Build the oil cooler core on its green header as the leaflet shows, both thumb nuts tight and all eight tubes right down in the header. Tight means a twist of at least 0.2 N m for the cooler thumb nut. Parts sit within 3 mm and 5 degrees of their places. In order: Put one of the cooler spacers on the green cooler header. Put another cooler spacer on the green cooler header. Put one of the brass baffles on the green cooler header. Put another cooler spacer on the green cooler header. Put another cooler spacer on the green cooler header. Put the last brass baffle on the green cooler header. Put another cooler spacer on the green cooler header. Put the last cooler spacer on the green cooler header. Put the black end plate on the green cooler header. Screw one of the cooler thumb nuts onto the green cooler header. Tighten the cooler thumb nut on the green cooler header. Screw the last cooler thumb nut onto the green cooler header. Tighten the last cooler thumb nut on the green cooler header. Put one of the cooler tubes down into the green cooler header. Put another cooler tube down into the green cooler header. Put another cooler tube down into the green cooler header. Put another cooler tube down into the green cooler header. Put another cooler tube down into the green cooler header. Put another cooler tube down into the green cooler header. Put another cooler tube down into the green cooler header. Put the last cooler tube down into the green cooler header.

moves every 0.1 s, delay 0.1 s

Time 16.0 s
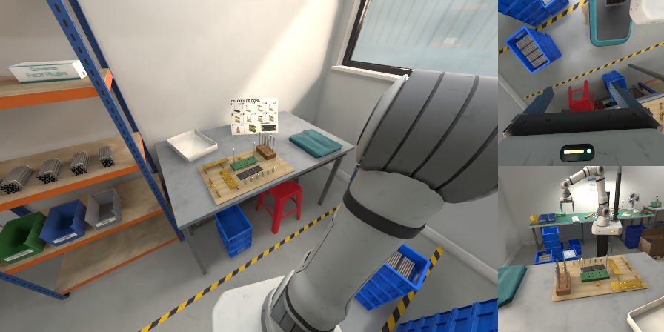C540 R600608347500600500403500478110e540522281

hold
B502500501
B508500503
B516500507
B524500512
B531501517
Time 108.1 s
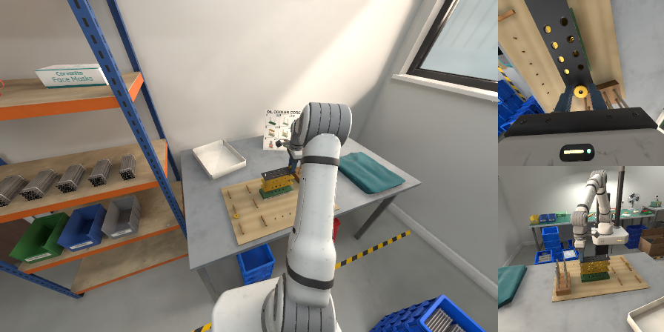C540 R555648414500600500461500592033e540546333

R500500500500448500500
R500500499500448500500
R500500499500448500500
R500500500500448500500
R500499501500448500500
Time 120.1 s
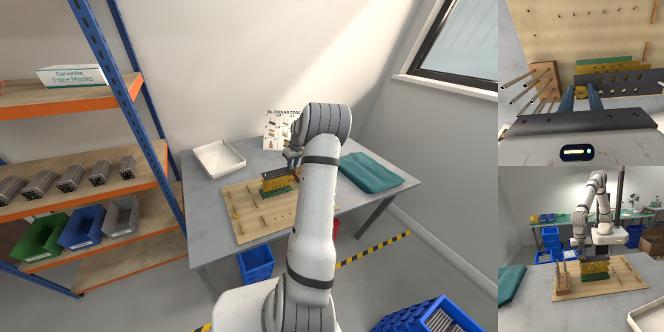C540 R555648414500600500401500484025e540546333

R500500501501553500500
R500500501501553500500
R500500501500552500500
R500500501500552500500
R500500501501552500500
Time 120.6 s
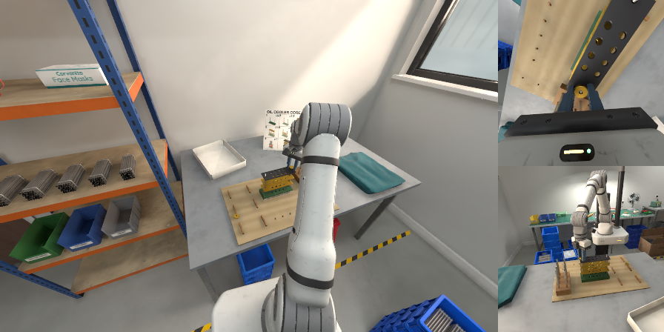C540 R555648414500600500432500574025e540546333

R500500501501552500500
R500500500500552500500
R501500500500552500500
R501500500500552500500
R501500500500552500500
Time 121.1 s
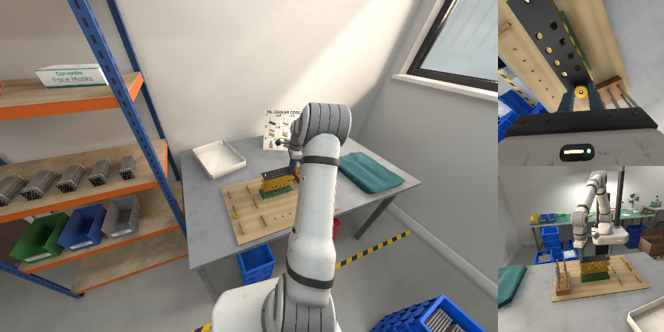C540 R555648414500600500524500597025e540546333

R500500500500552500500
R500500500500552500500
R500500500500551500500
R500500500500544500500
R500500499500535500510
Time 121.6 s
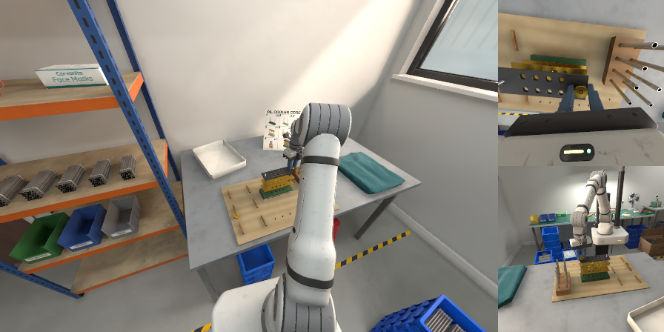C540 R555648414500600500593500536025e540547333

R500500499500520500508
R500500499500507500500
hold
hold
hold
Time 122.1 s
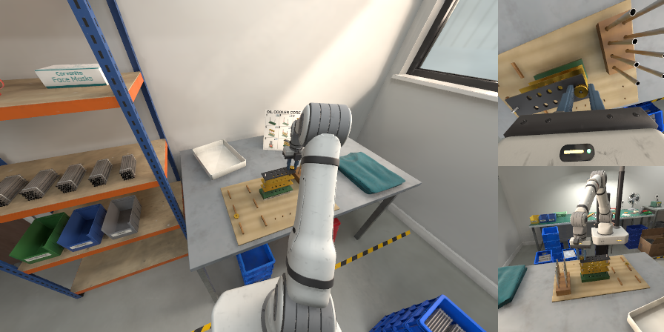C540 R555649414500600500599500511033e540546333

R500499500500497500500
R500499500500486500500
R500500500500472500500
R500500500500460500500
R500500500500452500500
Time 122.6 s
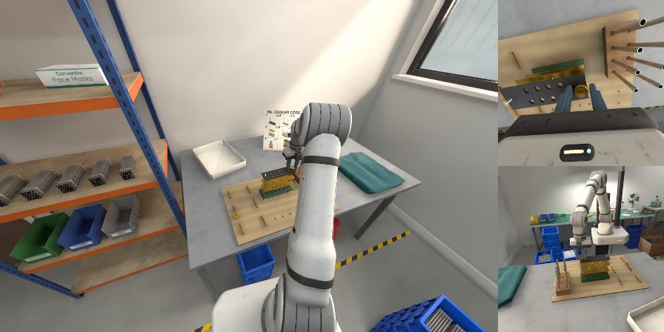C540 R555649414500600500592500540033e540546333

R500500500500448500500
R500500500500448500500
R500500500500448500500
R500499500500448500500
R500499500500448500500
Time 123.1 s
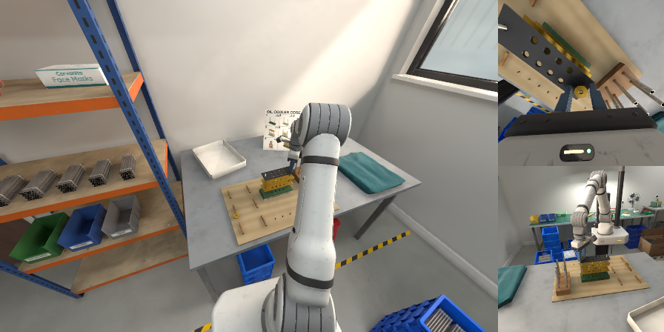C540 R555648414500600500509500600033e540546333

R500500500500448500500
R500500500500448500500
R500500500500448500500
R500499500500448500500
R500499500500448500500
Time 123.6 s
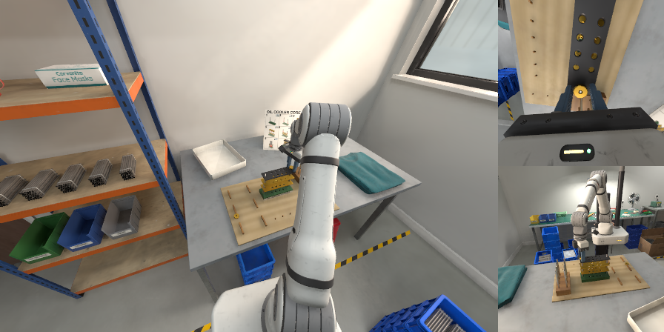C540 R555649414500600500429500570033e540546333

R500500500500448500500
R500500499500448500500
R500500499499448500500
R501499500500449500500
R500500501500448500500
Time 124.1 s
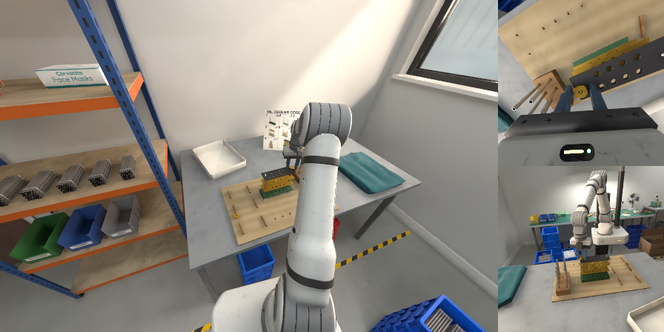C540 R555648414500600500402500479033e540546333

R500500500500448500500
R500500500500448500500
R500500499500448500500
R500500499500448500500
R500500500500448500500
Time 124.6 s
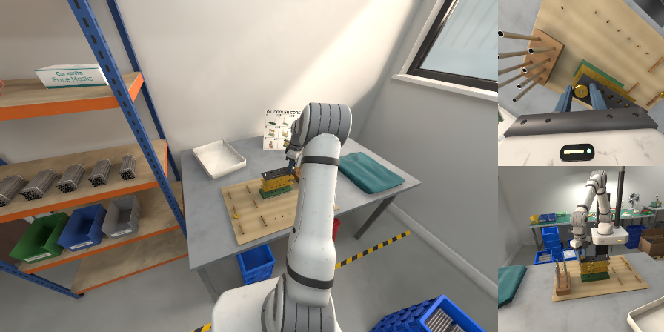C540 R555649414500600500472500404033e540546333

R500499500500448500500
R500500500500448500500
R500500500500448500500
R500500500500450500500
R500500500500456500500
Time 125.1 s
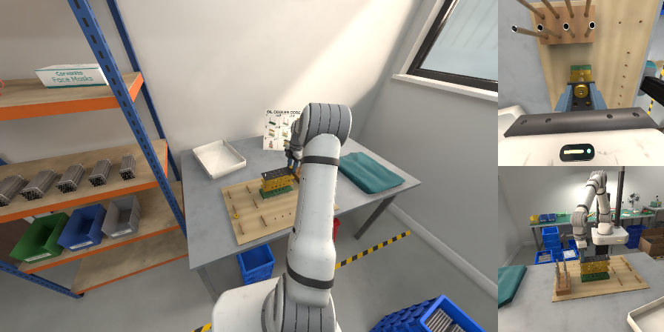C540 R555649414500600500556500417033e540547333

R500499499500465500500
R500499499500480500500
R500500500501493500500
hold
R500500500500500500483
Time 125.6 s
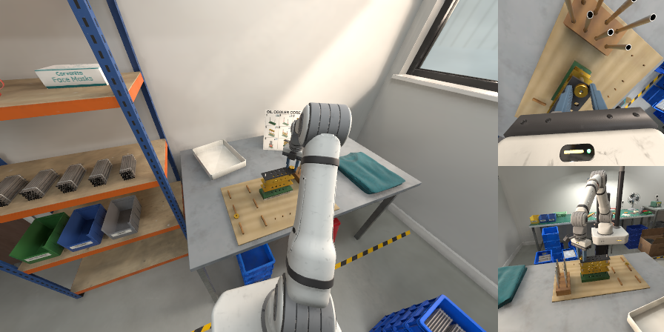C540 R555649414500600500586500449033e540546333

hold
hold
hold
hold
hold
R500499500500515500500
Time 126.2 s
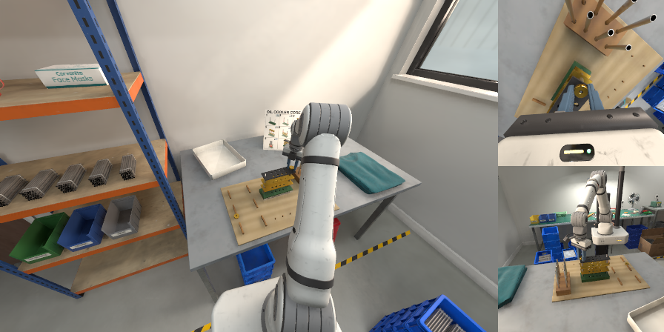C540 R555649414500600500586500449025e540546333

R500499500500530500500
R500500500500541500500
R500500500500548500500
R500500500500551500500
R500500500500552500500
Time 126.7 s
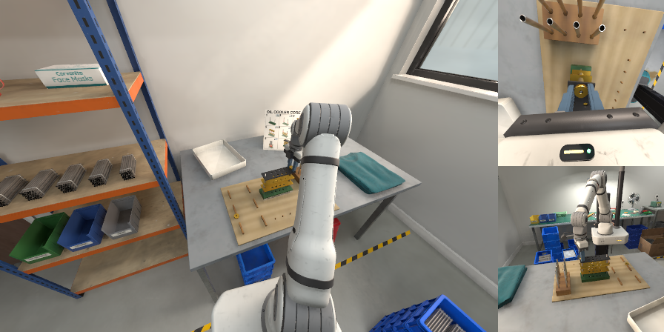C540 R555649414500600500526500403025e540546333

R500500500500552500500
R500500500500552500500
R500500500500552500500
R500500500500552500500
R500500500500552500500
